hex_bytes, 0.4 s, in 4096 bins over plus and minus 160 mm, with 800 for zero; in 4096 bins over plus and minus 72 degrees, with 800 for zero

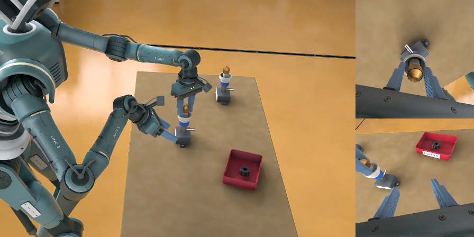R 40 1028 1380, 71 65 27, 36 0 -93, 65. L 94 1045 1543, 0 100 -1, -77 0 -64, 38. Base. Camera 1997, 4 57 82, 100 -6 0

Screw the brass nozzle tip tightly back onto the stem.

80080080080080080067B8008008008008007FAFFC800800800
